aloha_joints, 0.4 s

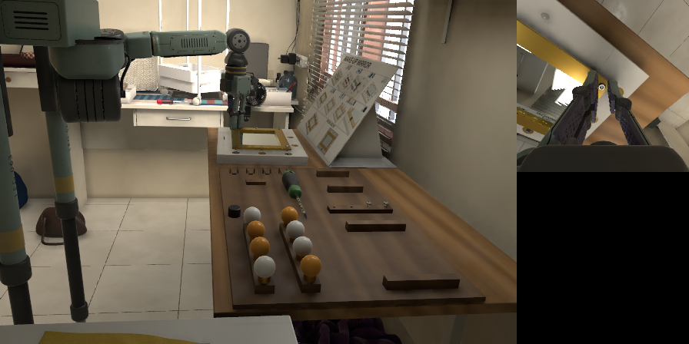R joints -104 99 85 92 81 94 -25, 516 461 55, 0 0 -100, -60 80 0, 13. Torso joints 590. Base. Camera 493 -881 366, 7 94 -33, 100 -6 5
[-1.821, 1.730, 1.492, 1.601, 1.411, 1.644, -0.435, 0.11, 0.590, 0.000, 0.000, 0.000]

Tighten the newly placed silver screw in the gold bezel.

[-1.829, 1.779, 1.537, 1.606, 1.361, 1.591, -1.394, 0.11, 0.590, 0.000, 0.000, 0.000]
